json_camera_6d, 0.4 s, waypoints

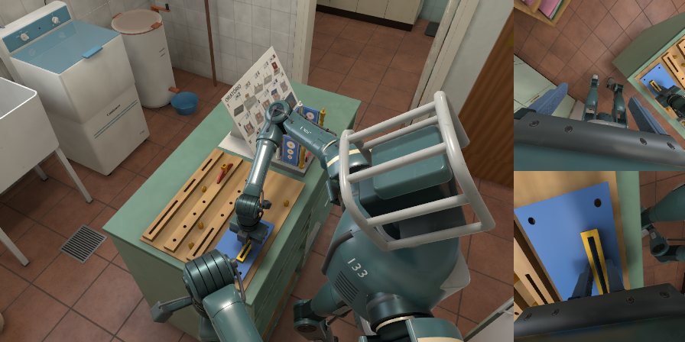R -25 238 1206, 0 66 75, 88 35 -31, 23. L -68 289 690, 1 66 75, -5 -75 66, 110. Base. Camera 1108, -1 -66 -75
{"right": {"position": [-0.025, 0.238, 1.206], "rotation": [0.466, -0.662, 0.587, 0.885, 0.347, -0.311], "gripper": 0.023}, "left": {"position": [-0.068, 0.289, 0.690], "rotation": [-0.998, 0.045, -0.032, -0.055, -0.746, 0.663], "gripper": 0.110}, "base": [0.000, 0.000, 0.000]}

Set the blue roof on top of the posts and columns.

{"right": {"position": [0.023, 0.099, 1.206], "rotation": [0.466, -0.663, 0.586, 0.885, 0.346, -0.311], "gripper": 0.011}, "left": {"position": [-0.068, 0.289, 0.690], "rotation": [-0.998, 0.045, -0.032, -0.055, -0.746, 0.663], "gripper": 0.110}, "base": [0.000, 0.000, 0.000]}
